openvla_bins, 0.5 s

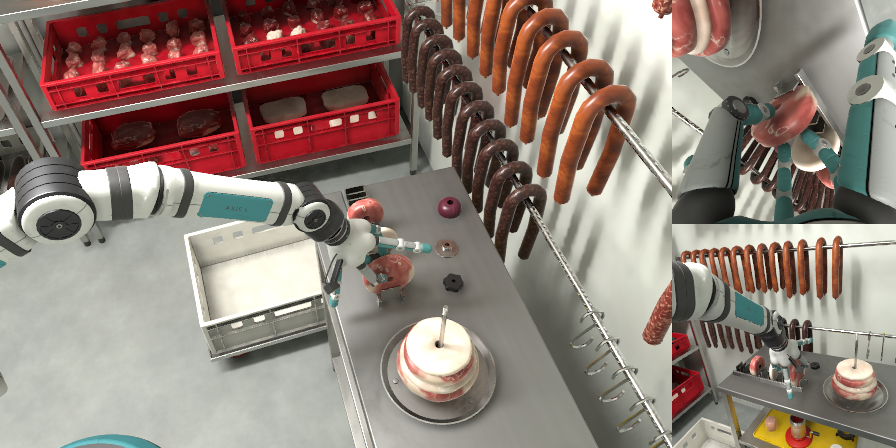R 84 83 1300, 54 45 71, -23 -74 64, 46, tips 0 -31 147, 111 -36 131, 18 25 147, -18 25 147, -112 -37 129. Base. Camera 1163, -6 -64 -77

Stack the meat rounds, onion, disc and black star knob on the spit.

128 129 128 128 128 128 61 128 133 128 128 128 128 126 125 128 130 125 128 128 128 128 128 128 128
